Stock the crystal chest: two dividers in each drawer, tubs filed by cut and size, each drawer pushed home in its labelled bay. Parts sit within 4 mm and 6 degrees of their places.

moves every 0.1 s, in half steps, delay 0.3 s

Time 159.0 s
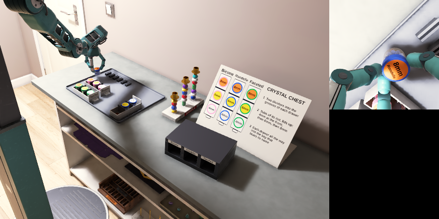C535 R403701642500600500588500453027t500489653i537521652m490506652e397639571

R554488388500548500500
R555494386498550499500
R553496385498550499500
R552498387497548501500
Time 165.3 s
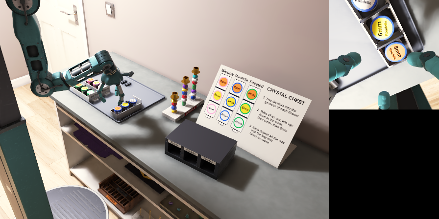C535 R444696555500600500477500403072t500456652i538522653m462522653e379658520

R468500572508500507500
R458500595509500509500
R452498610510500510500
R447498619512500511500
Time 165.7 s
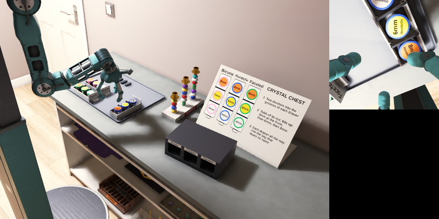C535 R441695563498600502477501403072t500456652i538522653m462522653e380658521

R449498616514500512500
R455504601512500511500
R466512580509500509500
R480522546
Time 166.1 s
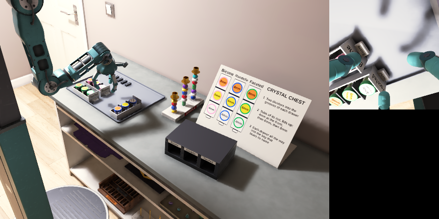C535 R429695589489599509477507403072t500456652i538522653m462522653e384658524

R493526517504502502500
R500518500
hold
hold
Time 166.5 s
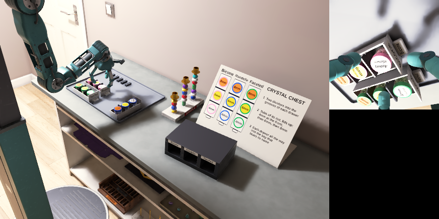C535 R424699600485598513477509403072t500456652i538522653m462522653e386657527

hold
R500514500500498500500
R499528497
R499544497
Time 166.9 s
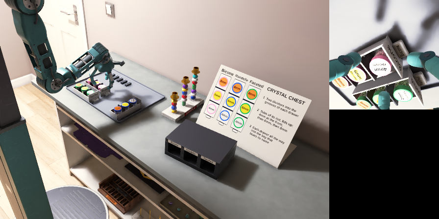C535 R424700600485598514476510403072t500456652i538522653m462522653e385657527

R501550498
R500542500
R500530500
hold
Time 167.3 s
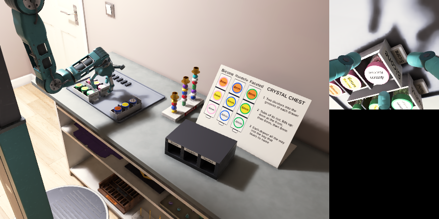C535 R424707599485598513477510403072t500456652i538522653m462522653e385657526

R500506500
Rm499501500
hold
Rt500506500i495497500m501500500
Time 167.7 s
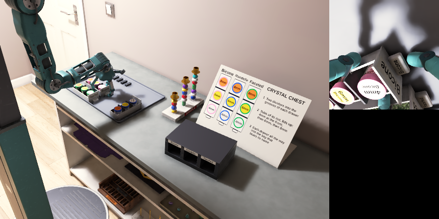C535 R424712600485598513477510403072t500456652i538522653m462522653e384657526

Rm512493500
hold
Rt500505500i497498500
Rt500507499i495497499
Rt500509499i493496499
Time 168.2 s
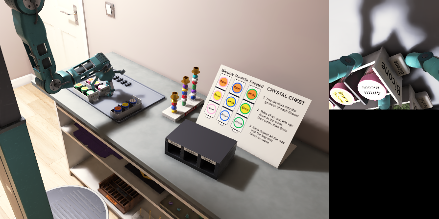C535 R424712600485598513477510403067t500459653i536521653m463521653e384657526

Rt500511498i492495498
R500500500t500513497i491495497
Rt500513496i490494497
hold
hold
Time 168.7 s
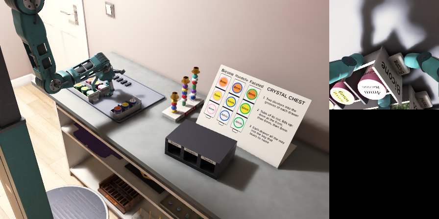C535 R424712600485598513477510403064t500460653i535520653m465520654e384657526

R500492500
R500482500
R499462502
R501446498
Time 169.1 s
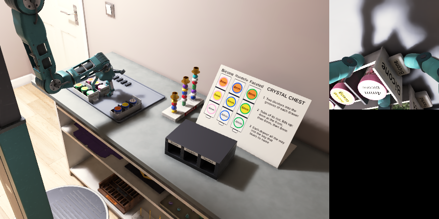C535 R424711599485598513477510403064t500461652i534520653m464521654e384657526

R506432485500502500500
R515432465500504500500
R523450435498508499500
R531472412498514499500
